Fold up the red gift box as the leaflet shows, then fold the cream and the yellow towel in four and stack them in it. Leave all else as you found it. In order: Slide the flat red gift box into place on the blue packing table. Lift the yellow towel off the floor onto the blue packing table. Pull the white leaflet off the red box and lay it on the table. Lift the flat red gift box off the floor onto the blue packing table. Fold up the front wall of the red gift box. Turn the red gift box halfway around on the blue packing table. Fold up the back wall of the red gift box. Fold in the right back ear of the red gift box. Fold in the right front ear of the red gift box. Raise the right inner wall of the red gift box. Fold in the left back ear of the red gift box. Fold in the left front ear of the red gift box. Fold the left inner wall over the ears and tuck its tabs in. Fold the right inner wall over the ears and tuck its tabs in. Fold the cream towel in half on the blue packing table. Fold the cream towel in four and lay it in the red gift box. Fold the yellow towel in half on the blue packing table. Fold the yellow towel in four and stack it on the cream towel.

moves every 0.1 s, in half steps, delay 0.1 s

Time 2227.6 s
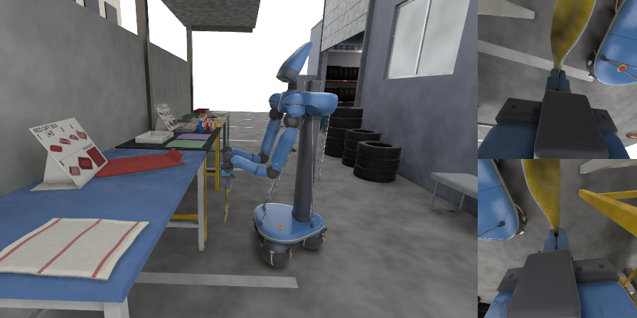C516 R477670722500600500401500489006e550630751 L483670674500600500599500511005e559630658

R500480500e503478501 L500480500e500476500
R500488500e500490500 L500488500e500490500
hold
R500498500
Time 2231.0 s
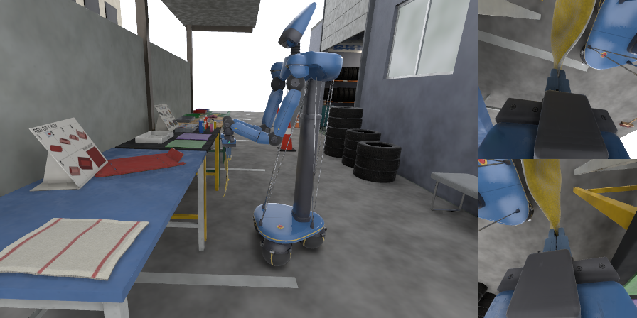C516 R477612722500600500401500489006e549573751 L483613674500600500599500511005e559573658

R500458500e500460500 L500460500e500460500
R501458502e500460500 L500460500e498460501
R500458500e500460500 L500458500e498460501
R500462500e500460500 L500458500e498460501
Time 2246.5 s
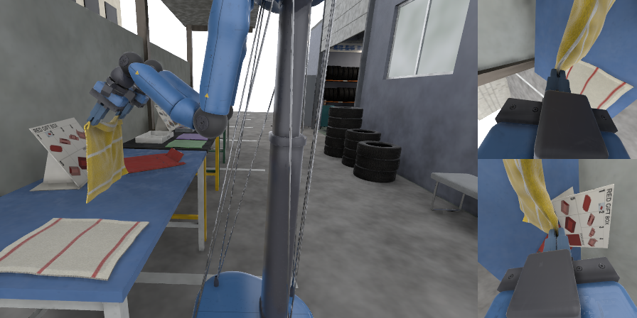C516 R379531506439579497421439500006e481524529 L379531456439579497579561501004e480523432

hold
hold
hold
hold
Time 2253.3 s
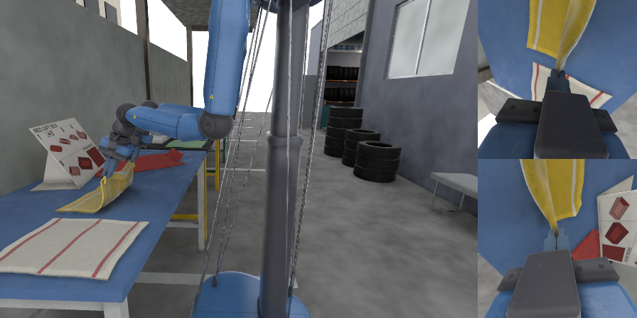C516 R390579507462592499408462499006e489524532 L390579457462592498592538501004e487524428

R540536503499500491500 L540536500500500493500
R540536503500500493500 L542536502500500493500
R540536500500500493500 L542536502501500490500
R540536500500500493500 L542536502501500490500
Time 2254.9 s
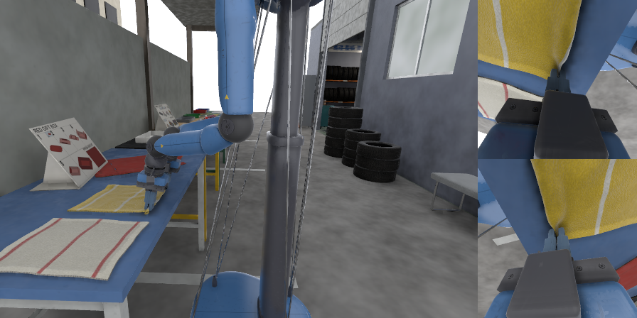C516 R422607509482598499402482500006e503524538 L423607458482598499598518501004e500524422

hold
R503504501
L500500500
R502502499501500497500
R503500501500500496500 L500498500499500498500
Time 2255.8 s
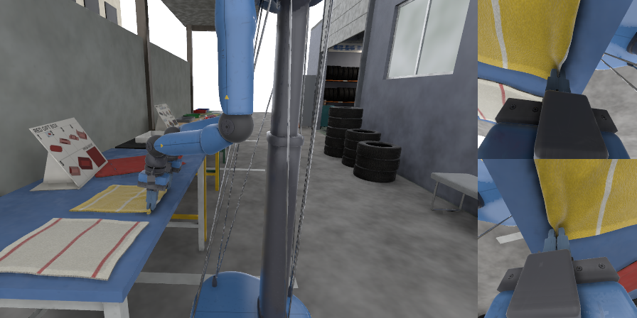C516 R424606509485599499401485500006e503524537 L424606458485599499599515501004e500524422

R501474502501500487500 L503474501501500487500
R503474501501500483500 L503472501501500483500
R504474500499500477500 L504474500499500477500
R507474500501500471500 L507474500501500471500
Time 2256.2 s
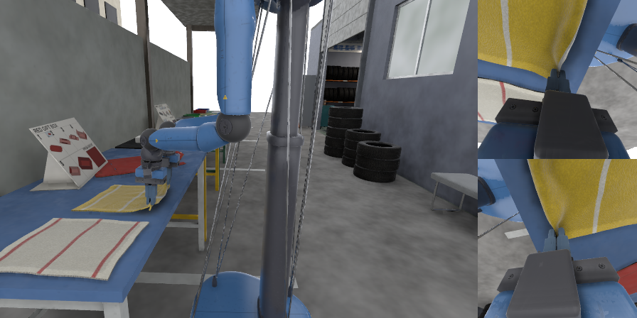C516 R424600509497600500400497500006e498524535 L425600458497600500600503501004e496525425

R507476500503500467500 L507478500501500468500
R503490501503500467500 L503490501501500468500
R497504499501500471500 L497504499501500468500
R493512500501500476500 L494512499502500473500
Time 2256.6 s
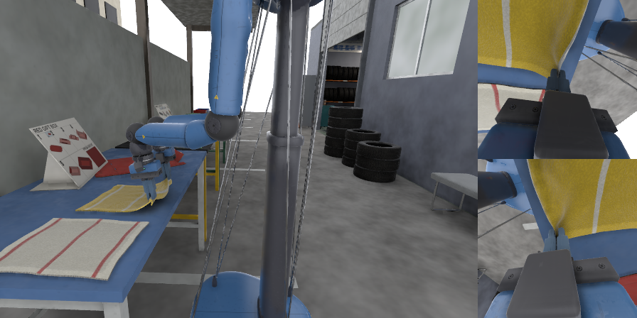C516 R425597509520598501402520500006e487524532 L426597458520598501598480501004e485524429

R490518499501500478500 L491518501501500478500
R490520499500500486500 L488520500500500486500
R487520499502500492500 L486518500500500493500
R486518500 L486518500
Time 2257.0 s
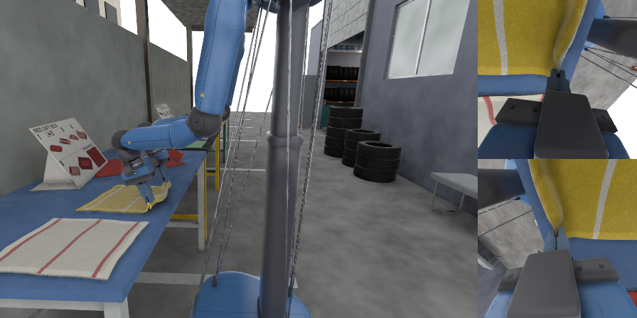C516 R423601509534594501406534500006e476523529 L423601458534594502594466500004e475522432

R483516499 L485518498
R486516500 L486516500500500500500
R486514500 L487512501
R490510499 L490510499
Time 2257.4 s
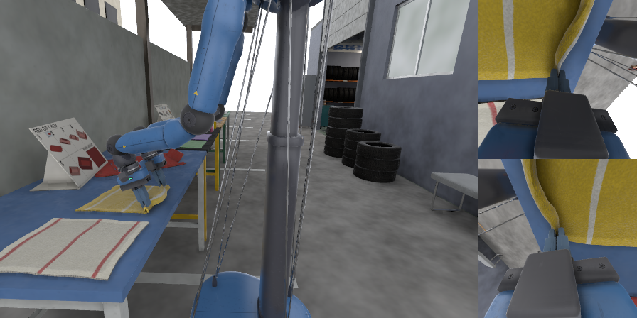C516 R420605509535594502406535500006e471522527 L420605458534594502594466501004e470521434

R493506500 L494508499
L499506498
hold
R500500500 L502502499
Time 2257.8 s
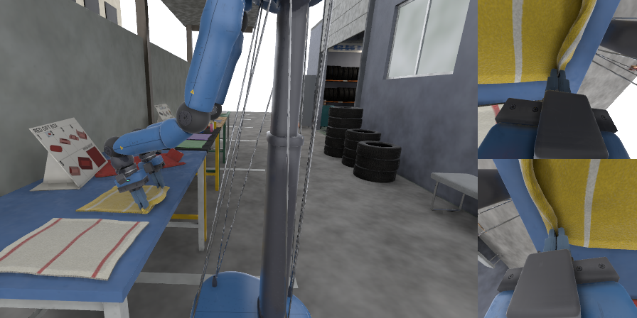C516 R418606509534594502406534500006e470521527 L418606458534594501594466500004e468521434

hold
R500500500500500500540 L502502499500500500540
R500500500499500503540 L502502499499500503540
R502500499499500506540 L503502501499500506540
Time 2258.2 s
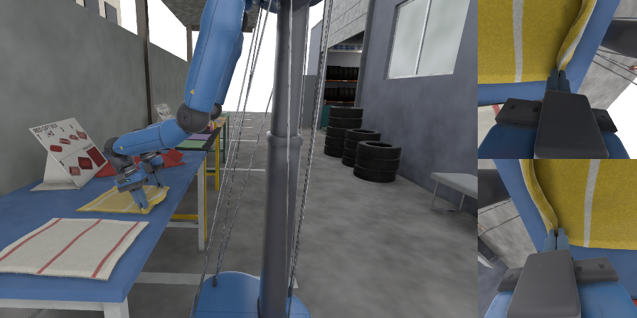C516 R418606509534594501406534500006e470522527 L418606458534594501594466500004e469521434

R503502501498500508540 L504502500499500510540
R503502501500500512540 L506502498500500512540
R504500500500500514531 L504502500500500514529
R504500500499500517500 L503500501499500517500
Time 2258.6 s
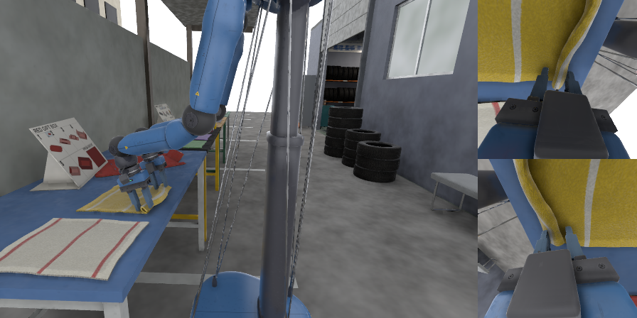C516 R419606509526597501403526500046e476523529 L419607458526597501597474500050e475522432

R504500500500500519500 L504500500500500519500
R504500500500500519500 L504502500500500519500
R503502501499500517500 L504502500499500517500
R503502501499500517500 L503500501499500517500
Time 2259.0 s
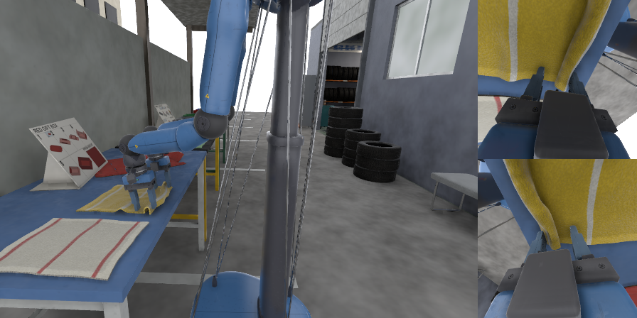C516 R420607509512599501401512500049e485524531 L420607458512599501599488500051e484524430

R503500501498500515500 L503500501499500517500
R503498501499500513500 L503500501499500513500
R502500499499500510500 L503500501499500510500
R502502499500500507500 L502500499500500507500
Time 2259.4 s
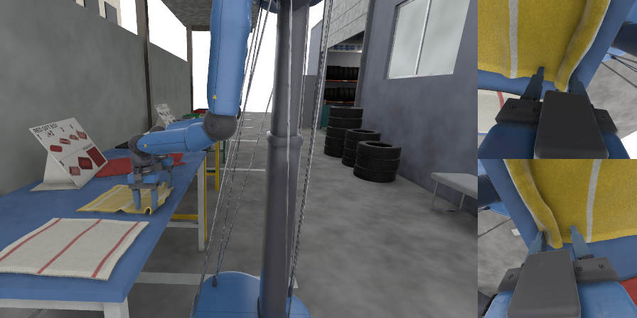C516 R420607509502600500400502500049e492525533 L420607458501600500600499501051e489524427

R500500500
L500500500
hold
hold
hold
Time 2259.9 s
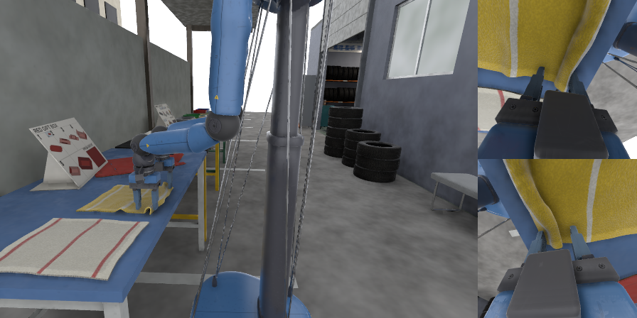C516 R420607509500600500400500500049e492525533 L420607458500600500600500501051e490524427

hold
hold
R502500499
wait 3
R501492502 L501492502
R503482501 L501482502
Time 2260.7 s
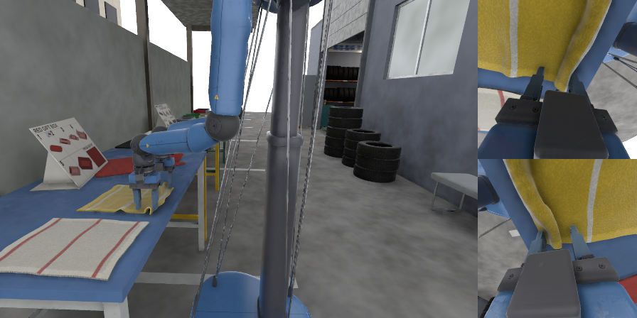C516 R420606509500600500400500500049e493525533 L421606458500600500600500501051e490524427

R503474501 L502472499
R500468500 L503466498500498500500
R500462507500508500500 L502462492500490500500
R497462518500516500500 L498464482500482500500
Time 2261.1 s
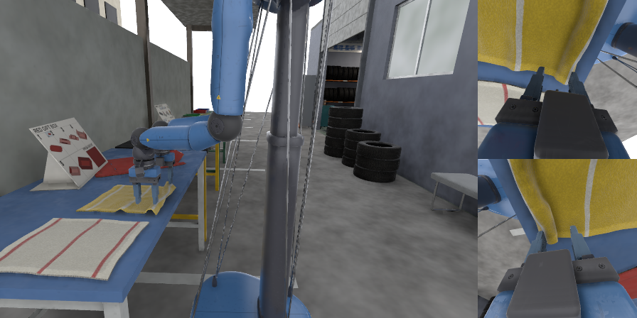C516 R421599509500600500400500502049e495525534 L421599458500600500600500504051e493525426

R495472527500522500500 L498474475500474500500
R493482533500528500500 L498482471500468500500
R491486534500530500500 L496486472500468500500
R491488534500530500500 L496488472500468500500
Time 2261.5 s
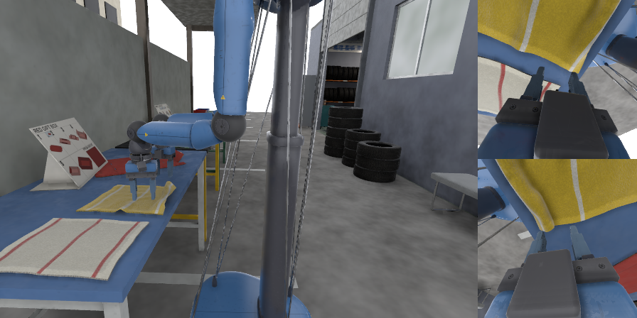C516 R419594516500600499402500522049e496524534 L420594452500600500597500526051e495525425

R491488534502532499500 L497488469500468500500
R491486534502532499500 L497486469500468500500
R491486534500530500500 L498486471499468498500
R494486535501530502500 L496486472499468498500
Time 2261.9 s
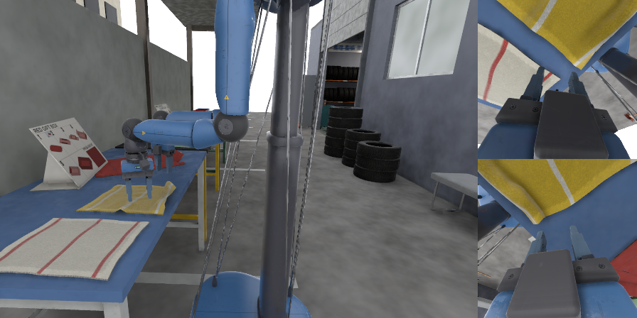C516 R417592524500600499410501544049e496525534 L420591445500600500587500549051e497525425

R494486535501530502500 L495488470498468501500
R494488535500530500500 L497488469498468501500
R491488534500530500500 L498486471500468500500
R491486534502530499500 L496486472500468500500
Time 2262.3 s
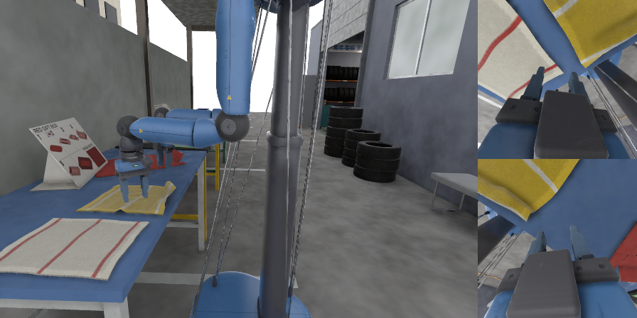C516 R416589532500600499423500564049e496525533 L419589438500600500572500569051e497524425

R491486534502530499500 L495488470500468500500
R493488533500530500500 L497488469500470500500
R493488530500526500500 L498488475500474500500
R494490525500522500500 L499490479500476500500
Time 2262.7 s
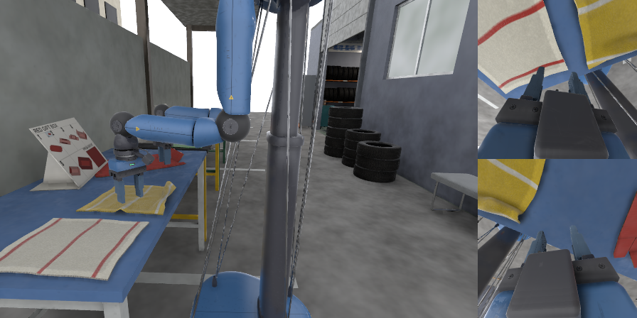C516 R414586538500600500437500578049e494525533 L418586432500600501557500582051e498524425

R495492518500516500500 L498492485499482498500
R498494511500510500500 L498494489497488499500
R499498506502506499500
R499500503 L501500497
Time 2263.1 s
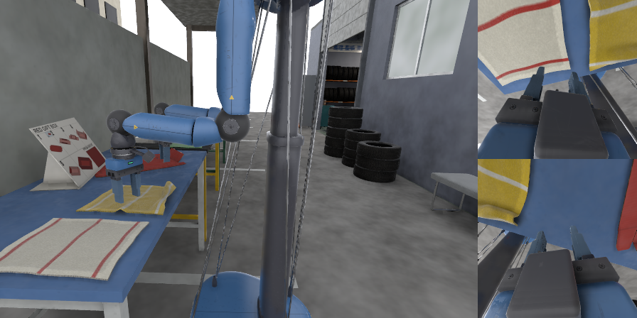C516 R413585542500600500447500585049e492525533 L418585429500600500546500589051e497524425

hold
hold
hold
B499498500
B498494501
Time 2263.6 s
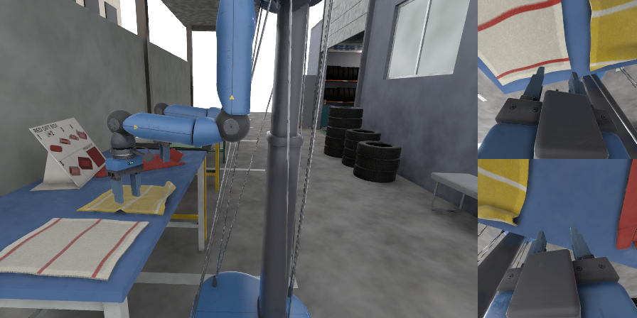C516 R413585542501600500447500585049e492525534 L418585429500600500546500589051e498524426

B497489502
B495484502
R502500503498500501500 B494480502
B493476503
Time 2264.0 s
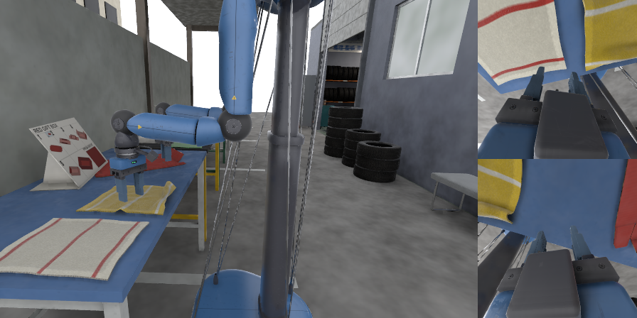C516 R414585546501600500446500584049e493525538 L419585434500600500546500589051e499524430

B492472503
B491468504
B490465505
B490462505
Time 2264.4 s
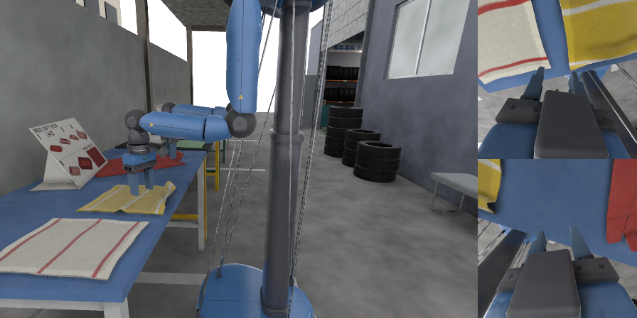C516 R418585560500600500445500584049e497525554 L424585448500600500545500589051e504524446

B489459505
B488457505
B487454506
B486452506
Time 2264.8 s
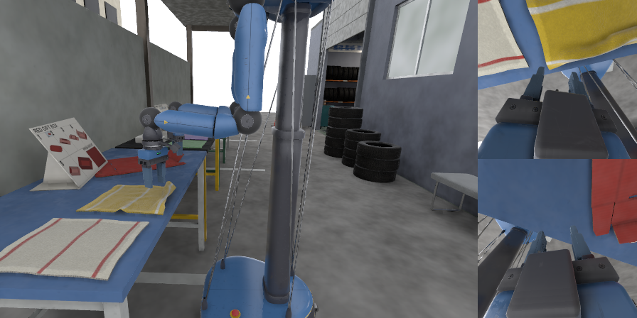C516 R422585578500600500444500583049e501525573 L430585466500600500543500590051e510524465

B486451506
B486450506
B486449507
B485448507
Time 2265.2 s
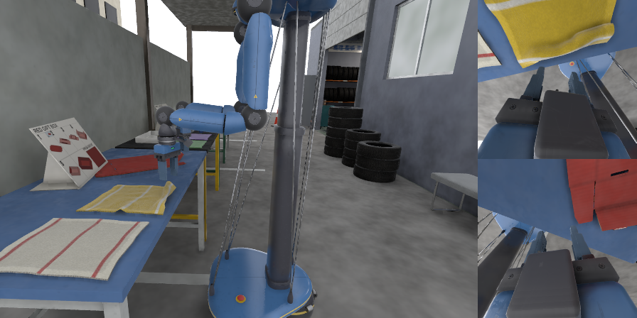C516 R425585596500600500442500582049e504525589 L435585484500600500542500591051e514524481

B485448506
B486449506
B486450506
B486451506
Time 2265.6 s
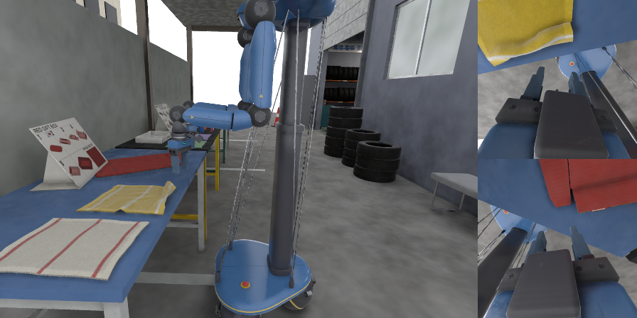C516 R430585620500600500441500580049e509525617 L442585508500600499540500592051e522524510

B487453506
B488455506
B488457506
B489460505
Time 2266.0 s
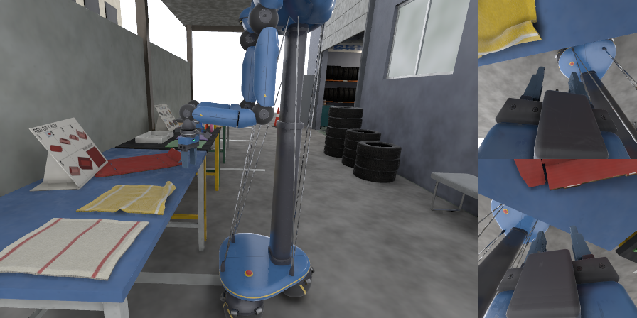C516 R433585639500600500439500579049e512525638 L447585527500600499538500592051e527524530

B490463505
B490466504
B491470504
B492473503
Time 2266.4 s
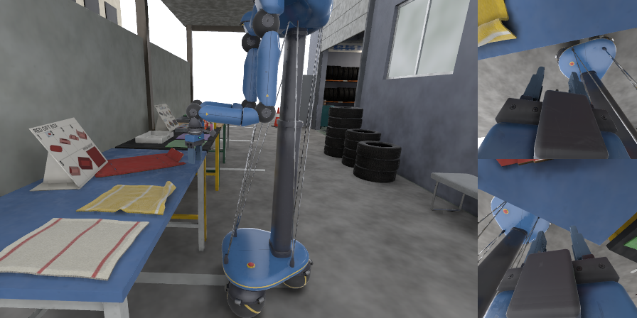C516 R435585653500600500438500579049e514525653 L451585542500600499537501593051e531524546

B494477503
B495482502
B496486502
B497490501
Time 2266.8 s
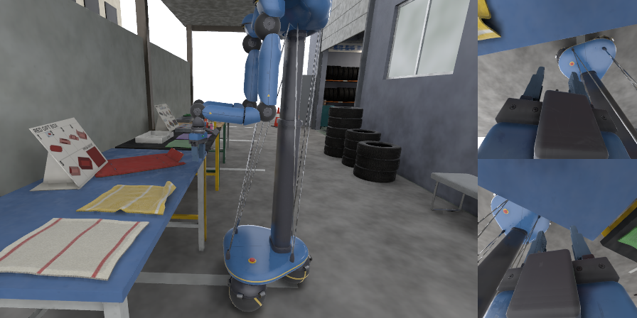C516 R436585661500600500438501578049e515525661 L453585550500600499536501593051e532524555

B498495501
hold
hold
hold
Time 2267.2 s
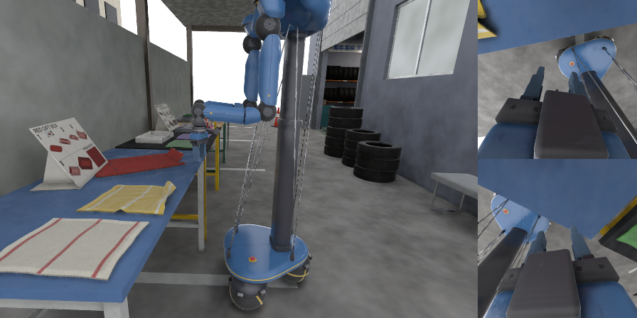C516 R436585662500600500437500578049e516525663 L453585551500600499536500593051e533524556

hold
hold
hold
R497500499498504501480
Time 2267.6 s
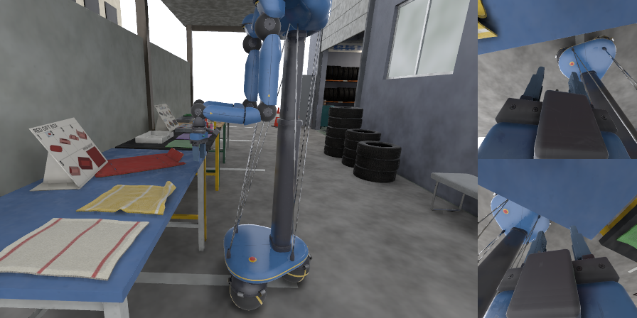C516 R436585662500600500437500578049e516525663 L453585550500600500536500593051e533524556

R495502496496508500500
R493502493493514500500
R489504490491518501500
R485506488487522501500
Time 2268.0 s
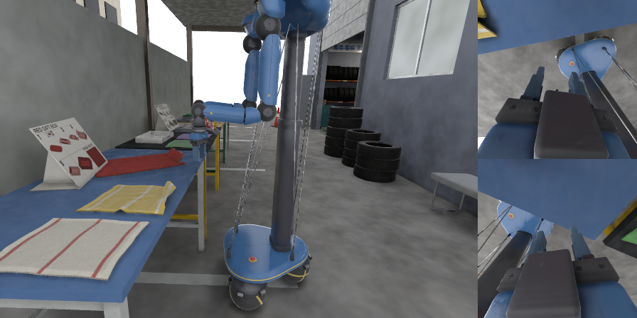C516 R434585660499600495445504584049e514525663 L453585551500600500536500593051e533524556

R484506489485526502500
R481504488485528502500
R481506488485528502500
R483506487485528502500
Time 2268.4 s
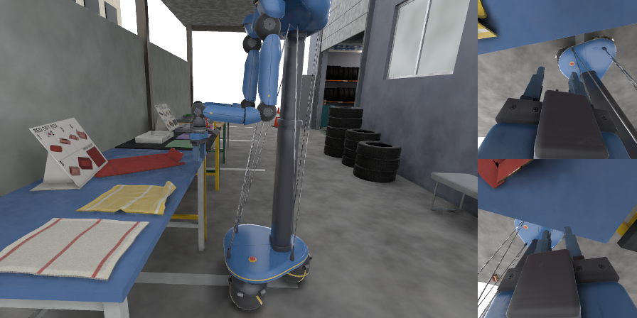C516 R430587658496599484464514592029e512524663 L453585551500600499536500593051e533524556

R483506487485528502500
R480506487485528502500
R480504487485528502500
R481504488485530502500
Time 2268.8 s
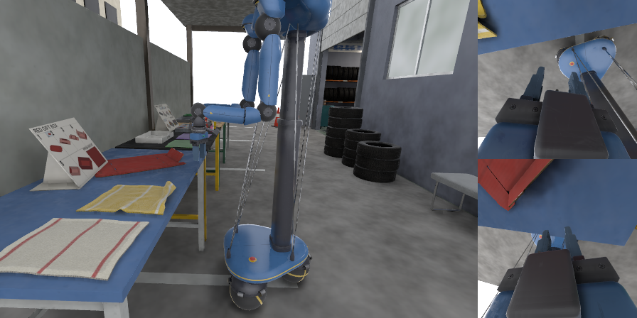C516 R426588655490596474484524596029e511524663 L453585551500600500536500593051e533524556

R481506488483528503500
R481506488483528503500
R481504488485528502500
R481504488485528502500
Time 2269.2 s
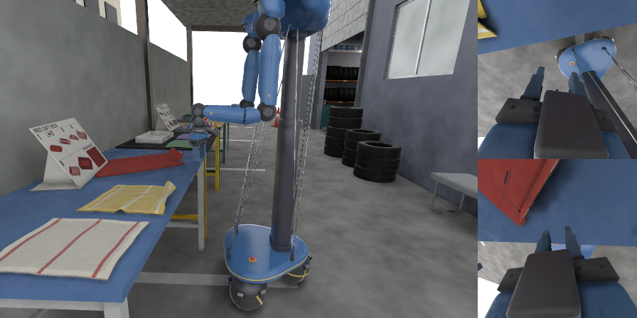C516 R421590652481592466505535593029e511524663 L453585551500600499536500593051e533524556

R481504488485528502500
R481506488484528501500
R479506490484528501500
R480504491485528502500
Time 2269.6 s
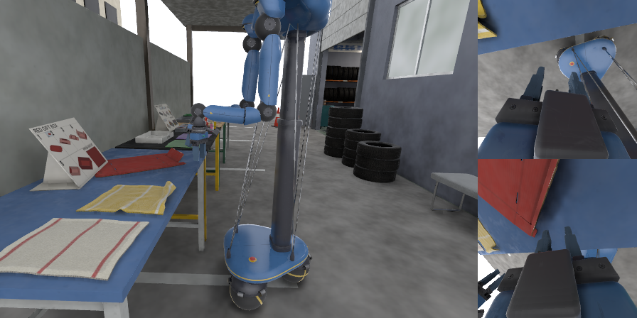C516 R417591650472587460524546585029e511524663 L453585551500600500536500593051e533524556

R480504491485528502500
R481504488485528502500
R481504488485528502500
R480504491485528502500
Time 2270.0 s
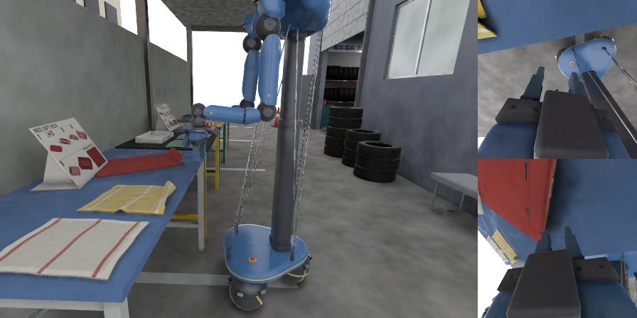C516 R412592648462582458540556572029e512524663 L453585551500600500536500593051e533524556

R480504491485528502500
R480506491485528502500
R480504491485528502500
R483504492488524503500
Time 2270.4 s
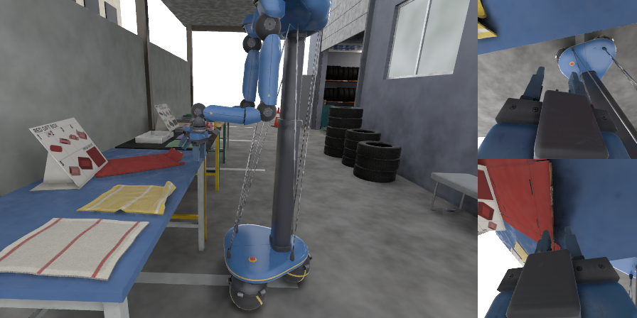C516 R408593646451577458553564555029e512524663 L453585551500600499536500593051e533524556

R487504494489520502500
R491502496491516501500
R493500497494510502500
R496500498
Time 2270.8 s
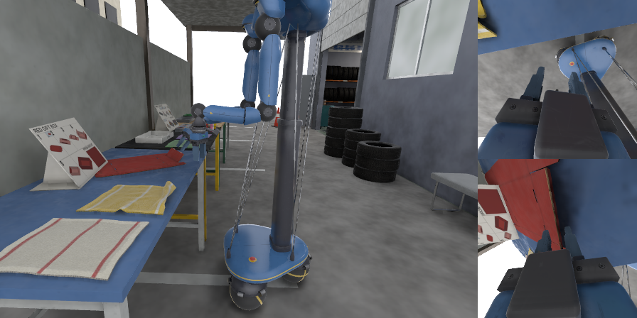C516 R405594645445573459559568544029e513525663 L453585551500600500536500593051e533524556

R498500501500502500500
R500500500
hold
hold
